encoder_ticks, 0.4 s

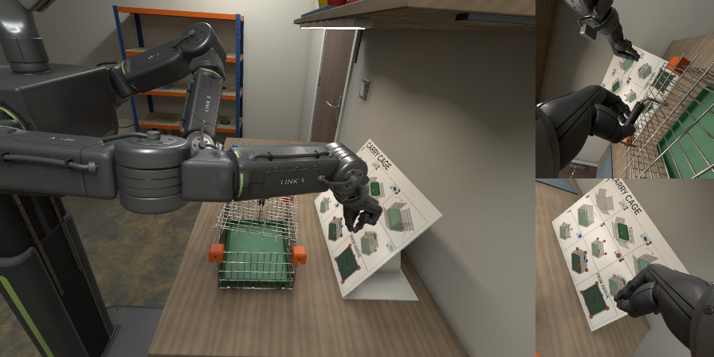R joints 91 12 -100 36 105 -48 -11, 734 -96 1032, 0 0 -100, 85 53 0, 0, tips 11 35 103, 20 39 105, 4 41 105, -8 35 50, -18 34 45. L joints 117 1 -127 109 52 -81 109, 529 4 1040, 33 34 -88, -94 8 -32, 8, tips 12 -28 104, 20 -50 105, 5 -49 105, -9 -36 47, -18 -35 42. Torso joints 770. Base. Camera 525 -568 1409, 2 87 -49, 100 1 6
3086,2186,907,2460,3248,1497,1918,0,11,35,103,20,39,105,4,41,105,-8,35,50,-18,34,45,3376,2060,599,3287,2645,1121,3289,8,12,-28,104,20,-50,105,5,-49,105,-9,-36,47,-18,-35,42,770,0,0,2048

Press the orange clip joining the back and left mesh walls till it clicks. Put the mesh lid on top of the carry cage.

3085,2186,907,2461,3248,1499,1919,0,12,38,103,20,41,104,5,39,104,-8,35,50,-18,34,46,3391,2029,583,3287,2667,1134,3315,0,14,-39,100,18,-43,102,4,-45,102,-9,-36,47,-18,-35,43,770,0,0,2048
